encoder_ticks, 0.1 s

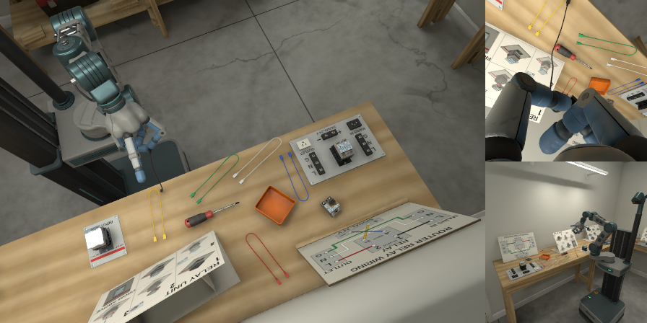R joints 31 54 -36 113 -17 76 -60, 269 -339 1181, 12 -43 -89, 98 -8 17, 0, tips 0 -4 137, -24 0 99, 0 14 135, -130 0 132. Torso joints 573. Base. Camera 441 -802 1996, 7 38 -92, 93 -35 -7
2398,2659,1640,3337,1854,2908,1365,0,0,-4,137,-24,0,99,0,14,135,-130,0,132,573,0,0,2048

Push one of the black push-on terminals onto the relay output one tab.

2335,2689,1632,3262,1855,2902,1395,0,0,0,134,-24,0,99,0,9,132,-130,0,133,573,0,0,2048
